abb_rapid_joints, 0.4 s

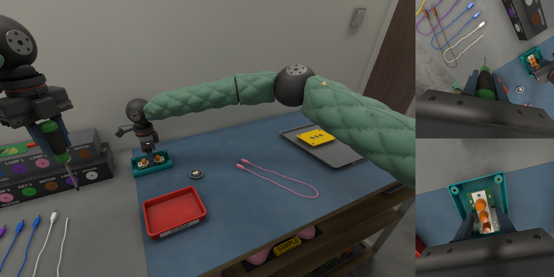R joints 105 9 -111 68 -69 79 -27, 922 91 32, 0 0 -100, 99 -15 0, 49. L joints 116 52 -96 98 108 -102 81, 762 314 265, 0 0 -100, 55 -84 0, 29. Torso joints 455. Base. Camera 267 210 487, 74 -44 -51, -53 -85 -4
T_ROB_R: MoveAbsJ [105.0,8.8,-111.2,67.6,-68.9,78.6,-27.1], vmax, fine, tool0;
T_ROB_R: g_MoveTo 49.1;
T_ROB_L: MoveAbsJ [116.4,51.8,-95.8,98.3,108.1,-102.3,80.8], vmax, fine, tool0;
T_ROB_L: g_MoveTo 29.2;
Set_torso [455.4];
Set_base [0.0,0.0,0.0];

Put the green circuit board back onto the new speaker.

T_ROB_R: MoveAbsJ [105.2,8.9,-111.2,68.0,-69.2,78.3,-26.9], vmax, fine, tool0;
T_ROB_R: g_MoveTo 46.1;
T_ROB_L: MoveAbsJ [116.5,51.8,-95.7,98.3,108.1,-102.3,80.8], vmax, fine, tool0;
T_ROB_L: g_MoveTo 10.4;
